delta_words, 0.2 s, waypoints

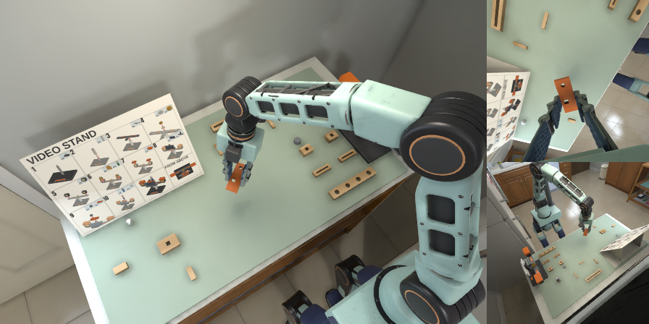R -20 772 369, -8 99 -14, 93 2 -37, 31. Base. Camera 987, 0 88 47, 100 0 0

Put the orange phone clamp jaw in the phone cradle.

R right 100 up 25 away 60 ccw 11 tipright 1 close 30 B500500500
